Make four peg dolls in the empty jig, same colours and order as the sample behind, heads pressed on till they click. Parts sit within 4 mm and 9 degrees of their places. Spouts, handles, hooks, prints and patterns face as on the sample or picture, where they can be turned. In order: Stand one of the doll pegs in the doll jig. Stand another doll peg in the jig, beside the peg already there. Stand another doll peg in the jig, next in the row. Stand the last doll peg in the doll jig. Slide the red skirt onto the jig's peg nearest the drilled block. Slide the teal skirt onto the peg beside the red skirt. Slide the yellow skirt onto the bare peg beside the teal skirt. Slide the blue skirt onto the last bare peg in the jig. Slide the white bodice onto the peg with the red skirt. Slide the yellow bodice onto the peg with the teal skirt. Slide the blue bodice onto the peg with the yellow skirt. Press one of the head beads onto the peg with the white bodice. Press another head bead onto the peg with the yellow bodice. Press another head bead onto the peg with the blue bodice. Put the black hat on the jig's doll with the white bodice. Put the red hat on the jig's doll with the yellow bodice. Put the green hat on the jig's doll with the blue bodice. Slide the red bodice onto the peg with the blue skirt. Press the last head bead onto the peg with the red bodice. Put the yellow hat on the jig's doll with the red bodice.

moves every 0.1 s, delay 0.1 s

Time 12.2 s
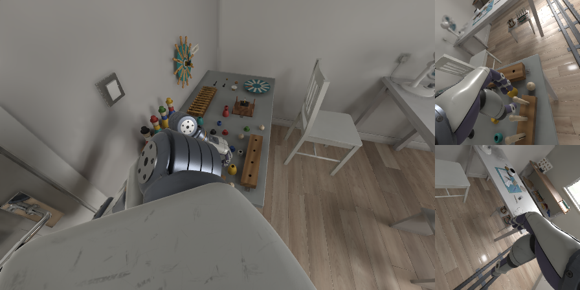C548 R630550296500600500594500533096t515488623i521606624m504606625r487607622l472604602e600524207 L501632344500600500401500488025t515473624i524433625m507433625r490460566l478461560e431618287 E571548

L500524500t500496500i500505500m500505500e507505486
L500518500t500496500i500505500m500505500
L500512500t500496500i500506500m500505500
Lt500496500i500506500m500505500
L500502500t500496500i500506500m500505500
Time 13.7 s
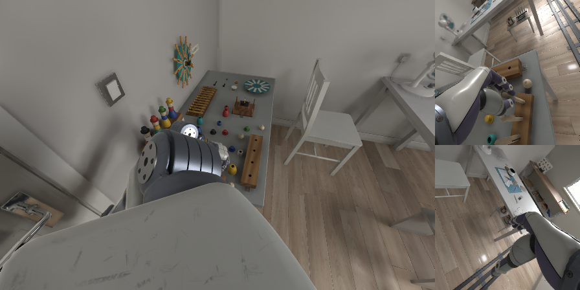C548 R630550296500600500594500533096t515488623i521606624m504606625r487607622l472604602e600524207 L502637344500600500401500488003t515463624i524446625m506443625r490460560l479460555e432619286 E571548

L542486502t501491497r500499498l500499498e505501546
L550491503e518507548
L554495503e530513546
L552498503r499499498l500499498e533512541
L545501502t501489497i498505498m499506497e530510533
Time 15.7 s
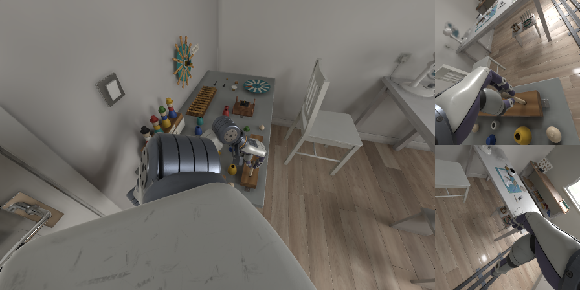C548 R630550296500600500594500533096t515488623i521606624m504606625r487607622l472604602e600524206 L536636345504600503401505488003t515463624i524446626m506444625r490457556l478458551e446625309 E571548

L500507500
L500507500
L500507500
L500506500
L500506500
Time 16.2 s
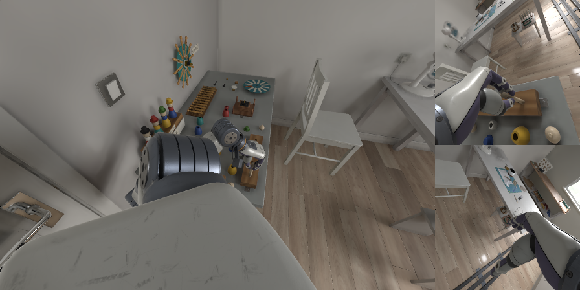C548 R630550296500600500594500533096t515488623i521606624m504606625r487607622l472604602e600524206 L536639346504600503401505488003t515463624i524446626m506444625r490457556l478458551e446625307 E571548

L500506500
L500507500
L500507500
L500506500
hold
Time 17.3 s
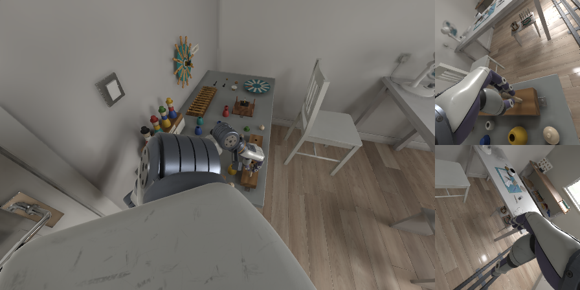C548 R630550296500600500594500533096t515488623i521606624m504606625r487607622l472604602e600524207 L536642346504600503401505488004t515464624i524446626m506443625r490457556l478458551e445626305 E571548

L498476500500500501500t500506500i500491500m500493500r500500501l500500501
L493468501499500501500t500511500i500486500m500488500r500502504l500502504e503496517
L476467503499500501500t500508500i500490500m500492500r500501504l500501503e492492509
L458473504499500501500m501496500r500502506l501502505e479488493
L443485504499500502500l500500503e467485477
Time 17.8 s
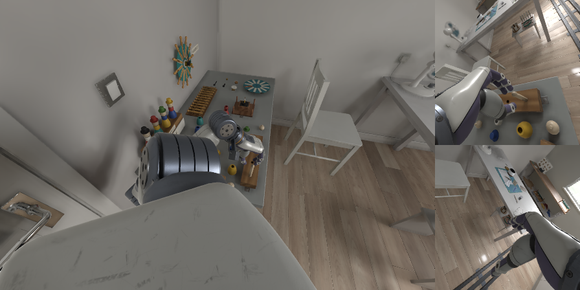C548 R630550296500600500594500533096t515488623i521606624m504606625r487607622l472604602e600524206 L528629346503600502401503488027t515474624i524432626m506432625r490459560l478460555e442623309 E571548

L439494504r500500504l500500503e467484466
L438502505499500501500r500500502l500500502e470484461
L441504506499500501500r500500502e474485462
L448507505499500502500r500500502l501500501e480486468
L458508504499500502500r500500502l501500501
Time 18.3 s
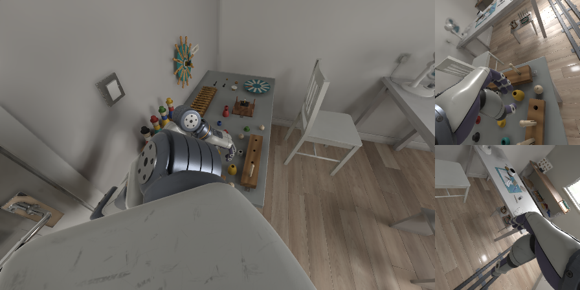C548 R630550296500600500594500533096t515488623i521606624m504606625r487607622l472604602e600524207 L502628348502600501401502488028t515475624i524432626m507432625r490460565l478460558e431617295 E571548

L472509503
L483508502l500501501
L493506501
hold
L500501500
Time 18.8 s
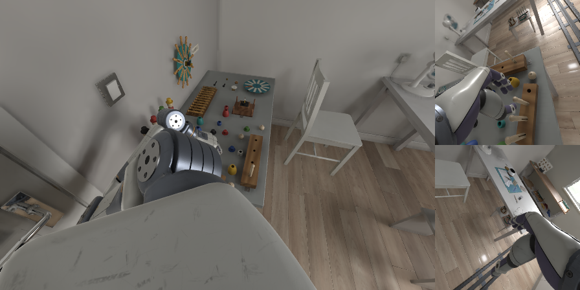C548 R630550296500600500594500533096t515488623i521606624m504606625r487607622l472604602e600524207 L492631349500600500401500488028t515475624i524432626m507432625r490460566l479461559e427614287 E571548

hold
hold
hold
hold
hold
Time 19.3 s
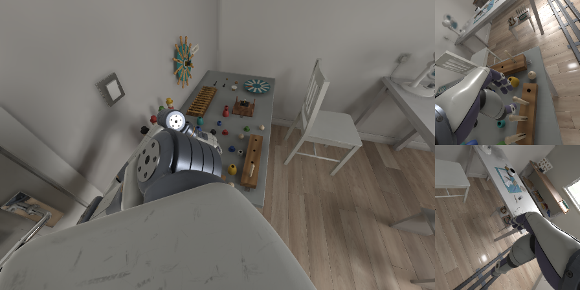C548 R630550296500600500594500533096t515488623i521606624m504606625r487607622l472604602e600524207 L492631349500600500401500488028t515475624i524432626m507432625r490460566l479461559e427614287 E571548

hold
L500511500t500495500i500506500m500505500
L500522500
L500527500i500506500m500505500
L500524500t500496500i500506500m500505500
L500517500i500506500m500505500
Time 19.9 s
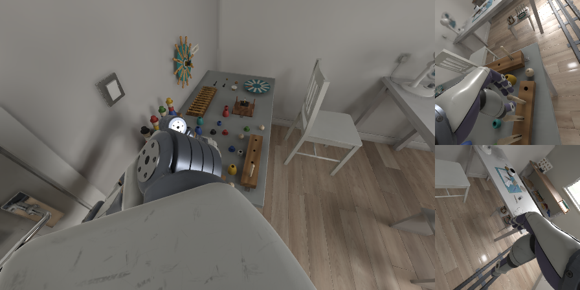C548 R630550296500600500594500533096t515488623i521606624m504606625r487607622l472604602e600524207 L492639349500600500401500488017t515470624i524438626m507437625r490460566l479461559e428615284 E571548

L500512500t500496500i500506500m500505500
Lt500496500i499506500m500505500
Lt500496500i499506500m500505500
Lt500498500i500505499m500505500
Lt500497499i500503499m500501499
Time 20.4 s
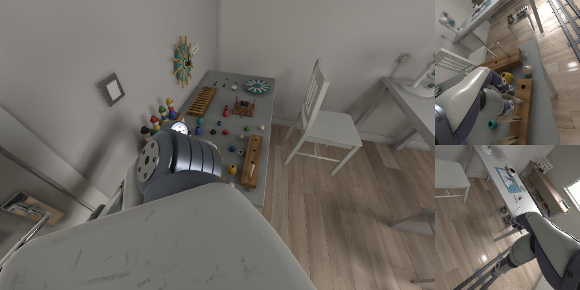C548 R630550296500600500594500533096t515488623i521606624m504606625r487607622l472604602e600524207 L492643349500600500401500488006t515466625i524447626m507445626r490460566l479461559e429616282 E571548

Lt501491497i499504498m499502498r500500498l500500499
Lt502486495i498505498m499504497r500500497l501500497
Lm499506497
Li498506497r500500497l501499497
L500496500i498507497r500500497l501499497
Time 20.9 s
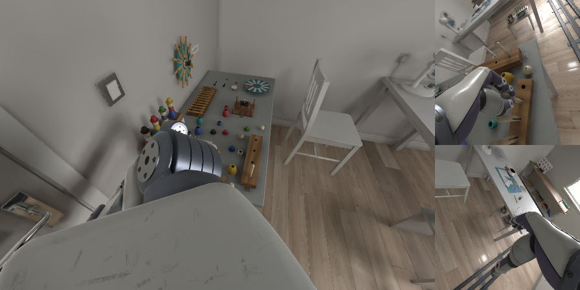C548 R630550296500600500594500533096t515488623i521606624m504606625r487607622l472604602e600524207 L492643349500600500401500488003t515464624i524447626m506444625r490460563l479461557e429616282 E571548

L500492500m500506497r500500497
L502484501t501489497r500500497l500500498
L506479501
L518478505r500499497l500500498e503503526
L532482509e511507538
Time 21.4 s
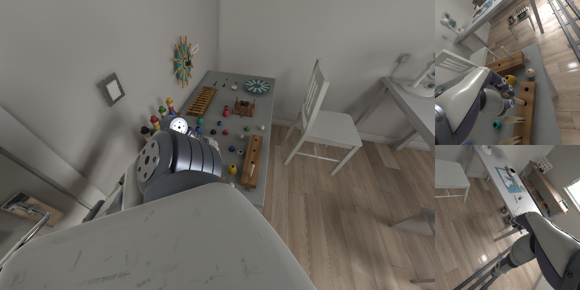C548 R630550296500600500594500533096t515488623i521606624m504606625r487607622l472604602e600524207 L493637350500600501401500488003t515464624i523447625m506445625r490460559l479460553e428615284 E571548

L547488514e518512548
L554492516r499499498l500499499e524511553
L558496517e529511554
L558497517500500500500e533508552
L557498516
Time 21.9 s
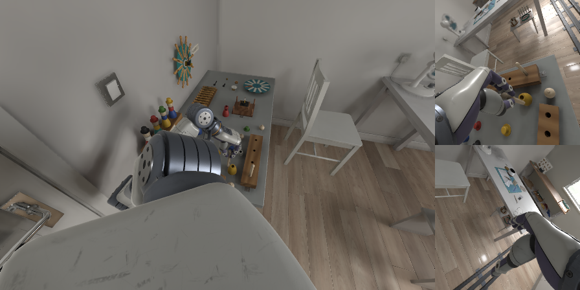C548 R630550296500600500594500533096t515488623i521606624m504606625r487607622l472604602e600523207 L519632357500600500401500488003t515464624i523447625m506445625r490458556l478459551e439620311 E571548

L555499515r500498499l500499499
L547501513
L538503511
L525505507
L515506504
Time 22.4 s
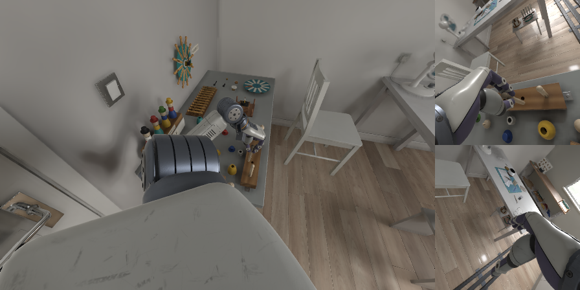C548 R630550296500600500594500533096t515488623i521606624m504606625r487607622l472604602e600524206 L539633363499600500401499488003t515464624i523447625m506445625r490457555l478458550e453621326 E571548

L506505501
Lt500488496
L501500500
hold
hold
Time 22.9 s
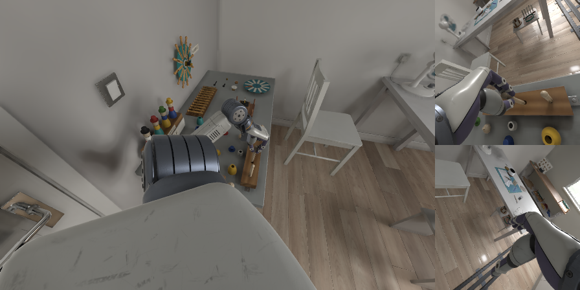C548 R630550296500600500594500533096t515488623i521606624m504606625r487607622l472604602e600524207 L541634363500600500401500488003t514464624i523447625m506444625r490457555l478458550e454621327 E571548

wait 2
L500502500
L501504499
L501506499
L501505499
L500506500
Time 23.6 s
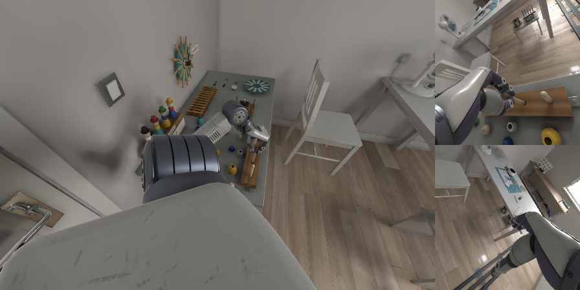C548 R630550296500600500594500533096t515488623i521606624m504606625r487607622l472604602e600524207 L542635363500600500401500488003t514464624i523447625m506444625r490457555l478458550e454622326 E571548

L500506500
L499507500
L499506500
L499506500
L499506500
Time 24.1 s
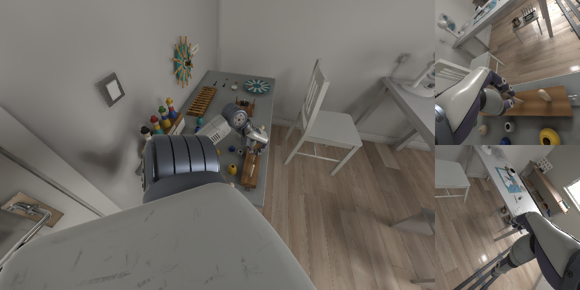C548 R630550296500600500594500533096t515488623i521606624m504606625r487607622l472604602e600524207 L541638363500600500401500488003t514464624i523447625m506444625r490457555l478458550e453622325 E571548

L499507500
L499507500
L500507500
L500507500
L500506500
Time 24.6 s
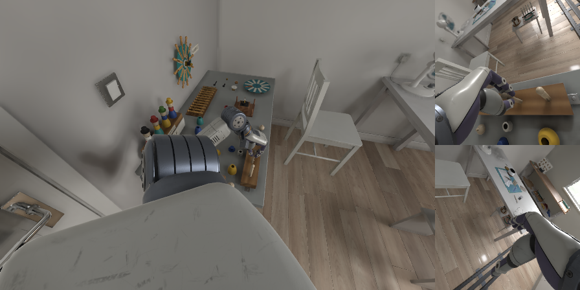C548 R630550296500600500594500533096t515488623i521606624m504606625r487607622l472604602e600524207 L541641363500600500401500488003t514464624i523447625m506444625r490457555l478458550e453623323 E571548

hold
hold
hold
L500499500t500492498i499504499m500504499
L500497500t500498500i500501500m500501500
L500493500500498500500t500502500i500499500m500499500
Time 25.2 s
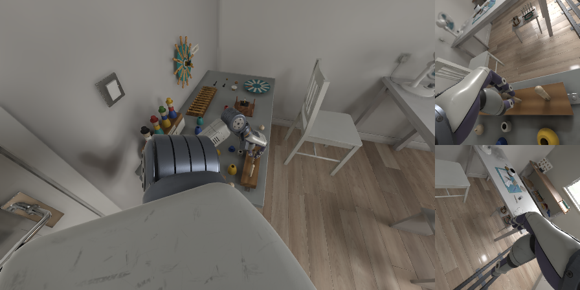C548 R630550296500600500594500533096t515488623i521606624m504606625r487607622l472604602e600524207 L541642363500600500401500488003t514464624i524447626m506444625r490457555l478458550e452623323 E571548

L500488500500497500500t500503500i500497500m500497500
L499479500500494500500t500506499i500492499m500493499r500501501l500500501e505501503
L496471499500492500500t501511500i500484500m500488500r500502504l500501503
L483468497500490500500t501507500i500487500l501503504
L468470495500489500500i500493500m500495500r500502506l500501504
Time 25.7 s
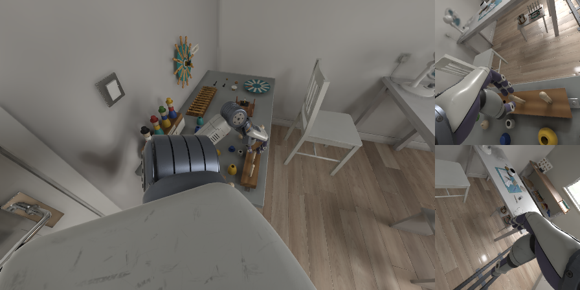C548 R630550296500600500594500533096t515488623i521606624m504606625r487607622l472604602e600524206 L540634363500600500402500480023t515473624i524435625m506434625r490458558l478459552e454623324 E571548

L453480493500490500500r500501504l500501502
L445490492499490500500l500500502
L442498491499490501500r500500502
L442501491500490501500r500500502l501500502e473499450
L442503492500490501500r500500502
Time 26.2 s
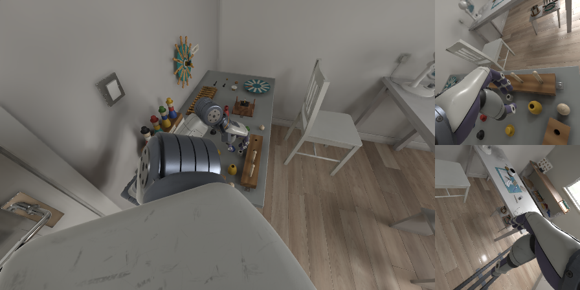C548 R630550296500600500594500533096t515488623i521606624m504606625r487607622l472604602e600524207 L517627360500600500407500463028t515474624i524432625m506432625r490460563l478461556e442622312 E571548

L443503492500490500500r500500502l501500502
L444504492500490500500r500500502l500500502
L447505492500490501500
L455506493500490501500
L464507495500490501500
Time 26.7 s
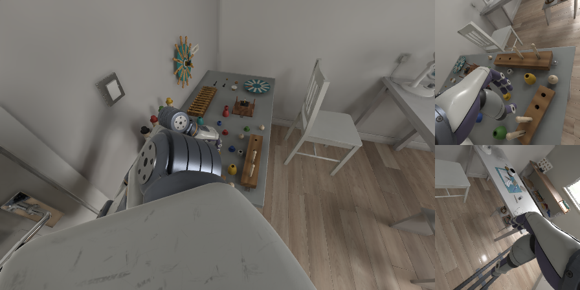C548 R630550296500600500594500533096t515488623i521606624m504606625r487607622l472604602e600524207 L491628356500600500414500449028t515474624i524432625m506432625r490460566l478461559e432619287 E571548

L477508497500492500500
L486508498500494500500
L494505499
hold
hold
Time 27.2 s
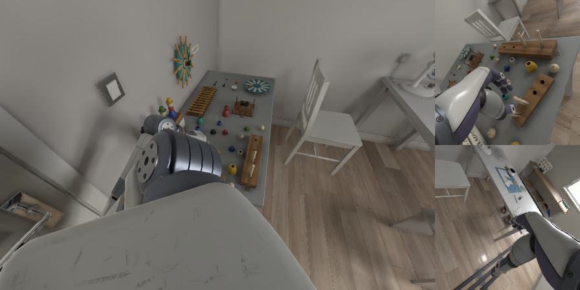C548 R630550296500600500594500533096t515488623i521606624m504606625r487607622l472604602e600524207 L482631354500600500420500440028t515474624i524432625m506432625r490460566l478461559e432618275 E571548

hold
L501512500t500496500i500504500m500504500e508505494
L501523500
L501528500499500500500t500496500i500504500m500504500
L500524500t500496500i500505500m500504500e501498490
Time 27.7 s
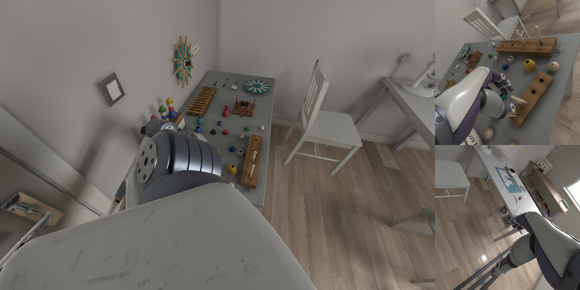C548 R630550296500600500594500533096t515488623i521606624m504606625r487607622l472604602e600524207 L482636354500600500420500440021t515471624i524435625m506435625r490460566l478461559e434619273 E571548

L500518500m500504500e494494493
L500512500t500497500i500505500m500504500e492492495
L500506500t500497500i500505500m500504500e495495498
Lt500496500i500505500m500504500e497497499
Lt500496500i500505500m500504500
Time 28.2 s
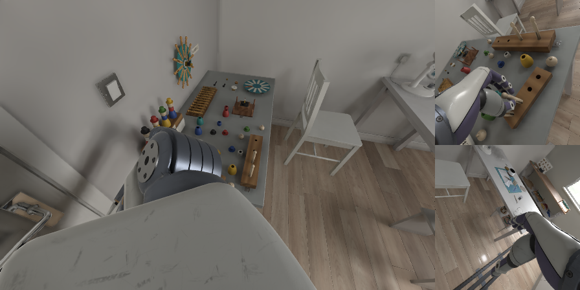C548 R630550296500600500594500533096t515488623i521606624m504606625r487607622l472604602e600524207 L483643354500600500420500440010t515466624i524442625m506441625r490460566l478461559e433617270 E571548

Lt500496500i500505500m500504500
Lt500501500i500506500m500505500
Lt500496499i499502499m500501499
Lt501490497i499503498m500502498r500500497l501500498
L500500500t501484495i498503498m500503498
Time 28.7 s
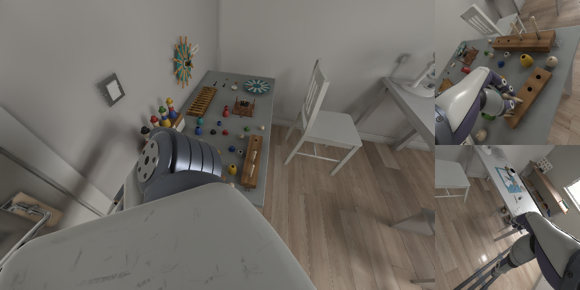C548 R630550296500600500594500533096t515488623i521606624m504606625r487607622l472604602e600524207 L483643354500600500420500440005t515466625i524447626m506444625r490460566l478461559e432617270 E571548

L500496500500499500500t501487496i499504498m500505498r500500497l501499497
L500491500t501488496i498506497m500507497r500500497
L503483501500498500500i499507497r500500497l500500498
L508478504500498500500r500500497l500500498
L523479510500498500500r500500497l500500498
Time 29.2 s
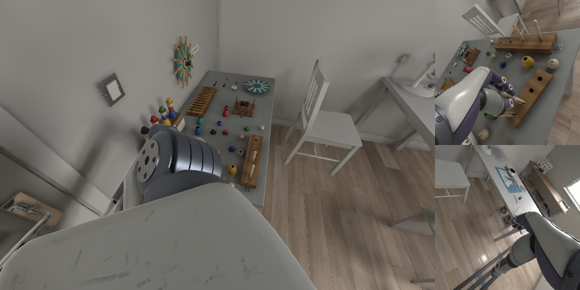C548 R630550296500600500594500533096t515488623i521606624m504606625r487607622l472604602e600524207 L483639355500600500421500439003t516463624i524446625m506444625r490460561l479460555e432617271 E571548

L537484516500498500500
L550490521500497500500r500499497l500499498e519519553
L556493524500497500500e526520558
L560495525500497500500e532518559
L560496525r500499499l500499498e535514558
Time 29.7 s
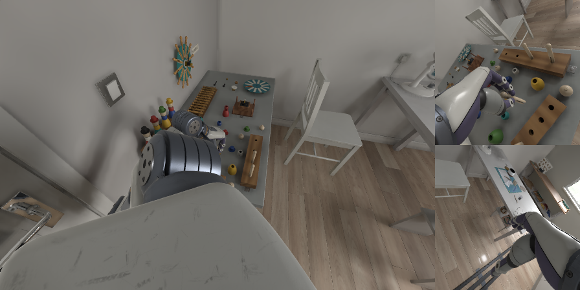C548 R630550296500600500594500533096t515488623i521606624m504606625r487607622l472604602e600524206 L506633364500600499424499435002t516463624i524447625m506444625r490459557l478459552e440624297 E571548

L559497525501498500500
L559499525501497500500
L559499525i498505498r499499499
L557501523500497500500
L550502521
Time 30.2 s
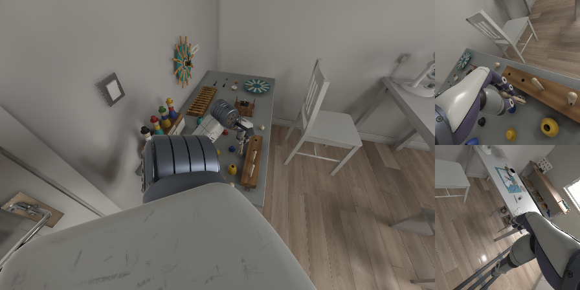C548 R630550296500600500594500533096t515488623i521606624m504606625r487607622l472604602e600524207 L533632376499600500426499432003t516463624i524446625m506444625r490457556l478458551e458627320 E571548

L540503517500497499500
L527504511
L517505506
L508504503
hold
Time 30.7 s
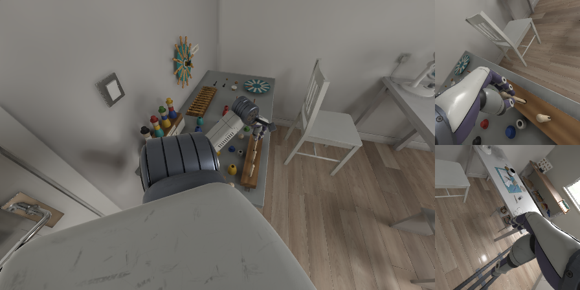C548 R630550296500600500594500533096t515488623i521606624m504606625r487607622l472604602e600524207 L546634381500600499428499430003t516463624i524446625m506444625r490457556l478458550e468627327 E571548

hold
hold
L499501499501499500500
L499501498503499500500
L499502497505500500500
L499502497
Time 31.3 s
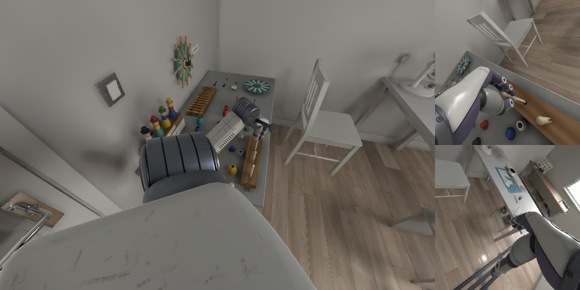C548 R630550296500600500594500533096t515488623i521606624m504606625r487607622l472604602e600524206 L546634381500600501429501430003t516463624i524446625m506444625r490457556l478458550e468627326 E571548

L500503499502500500500
L500504500
L500505500
L500506500
L500506500
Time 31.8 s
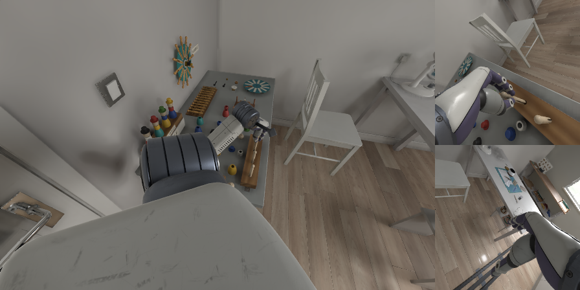C548 R630550296500600500594500533096t515488623i521606624m504606625r487607622l472604602e600524206 L546636381500600505429503430003t516463624i524446625m506444625r490457556l478458550e466628324 E571548

L500507500m499508496
L500507500
L500507500
L500506500
L500506500
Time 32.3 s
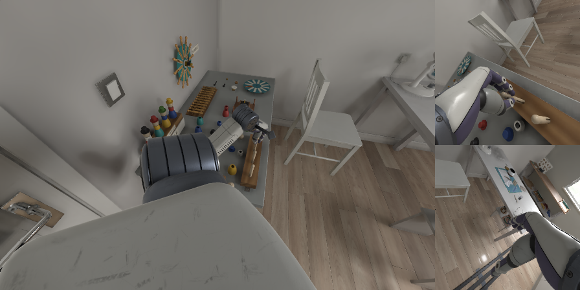C548 R630550296500600500594500533096t515488623i521606624m504606625r487607622l472604602e600524207 L546639381500600505429503430002t516463624i524446625m505444625r490457556l478458550e466628323 E571548

L500506500
L500507500
L500507500
L500506500
hold
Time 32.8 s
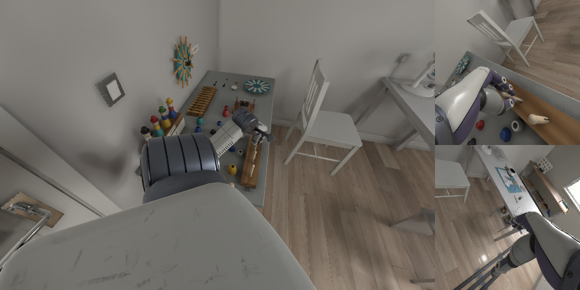C548 R630550296500600500594500533096t515488623i521606624m504606625r487607622l472604602e600524207 L546642381500600505429503430002t516463624i524446625m505444625r490457556l478458550e465629321 E571548

hold
hold
L500499500t500493498i499503499m500505498
L500497500t500498500i500501500m500501500
L500493500t500502500i500498500m500498500
L499487500t500503500i500496500m500496500
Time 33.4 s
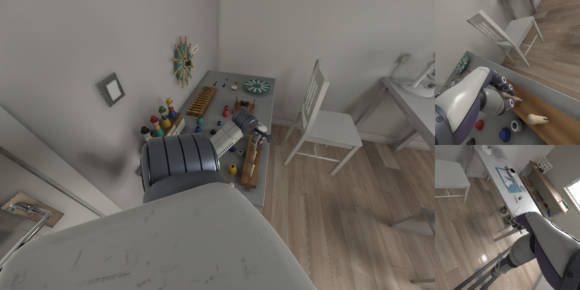C548 R630550296500600500594500533096t515488623i521606624m504606625r487607622l472604602e600524207 L546642381500600505429503430005t515464625i524445625m505443625r490457556l478458550e465629321 E571548

L498477500500499500500t500506500i501491500m500493500r500500501l500500501
L495468499499498500500t500510500i501486500m500489500r500500503l500502504
L481465495499497500500t500508500i500490500m501492500r500501503l501503504
L464470490i499495500r500502506l501501503
L449481485499498500500r500501504l501502503
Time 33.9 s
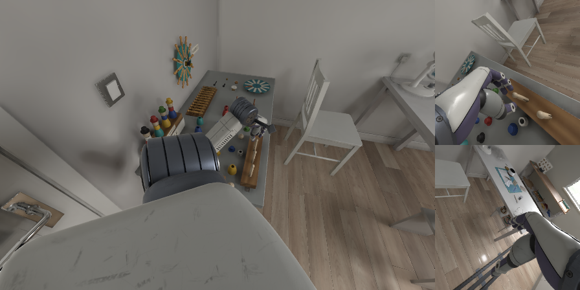C548 R630550296500600500594500533096t515488623i521606624m504606625r487607622l472604602e600524206 L541630380500600504431503428026t515473624i524432625m506432625r490458559l478460554e466627325 E571548

L444491483499498500500r500500504l501502503
L441498483r500500502l501501503
L441501483499498501500r500500502
L441503483499497501500r500500502
L441503483498497500500l500500501e471496451
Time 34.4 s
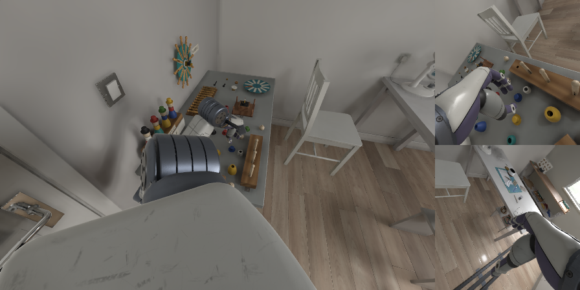C548 R630550296500600500594500533096t515488623i521606624m504606625r487607622l472604602e600524206 L512627371500600503433502426027t515474624i524432625m506432625r490459565l479462558e446626307 E571548

L441503483r500501501e474494450
L441503484499498500500r500501501l500499501
L443504484499498501500
L444504484499497501500
L452505486
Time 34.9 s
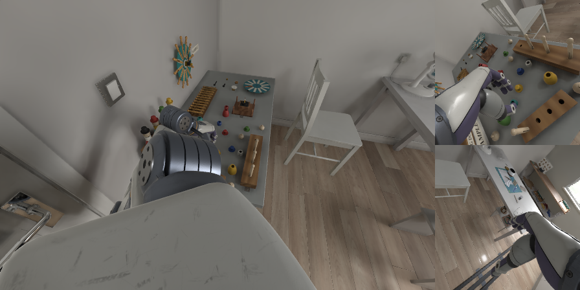C548 R630550296500600500594500533096t515488623i521606624m504606625r487607622l472604602e600524206 L485628363500600501436501423027t515474624i524432625m506432625r490460566l479461559e435621283 E571548

L461507489499498500500
L474508493499498500500
L485508496
L494506499
hold
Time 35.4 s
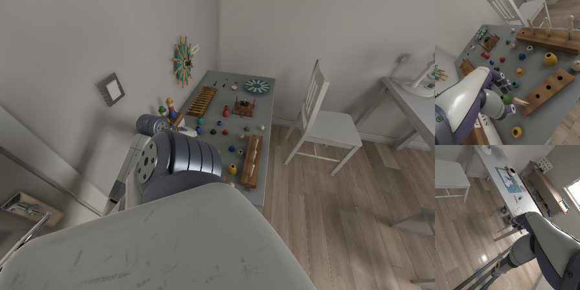C548 R630550296500600500594500533096t515488623i521606624m504606625r487607622l472604602e600524207 L473631360500600500438500421027t515474624i524432625m506432625r490460566l479461559e433618273 E571548

L500501500
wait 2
L500511500t500495500i500505500m500505500
L500522500e504500490
L500527500i500505500m500505500e498495487
L500524500t500496500i500505500m500505500e491489489
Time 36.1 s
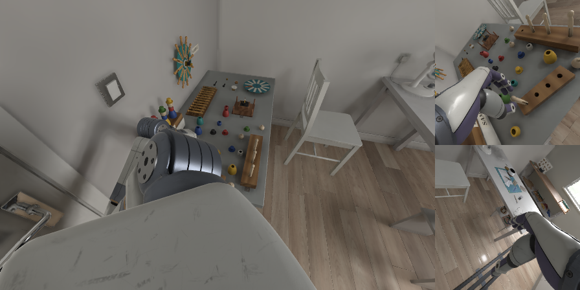C548 R630550296500600500594500533096t515488623i521606624m504606625r487607622l472604602e600524207 L473636360500600500438500421019t515470624i524436625m506436625r490460566l479461559e434618269 E571548

L499518500t500496500i500505500m500505500e490489493
L499512500i500505500m500505500e492491496
Lt499496500i500505500m500505500e495495498
Lt499496500i500505500m500505500
L501500500t500496500i500505500m500505500
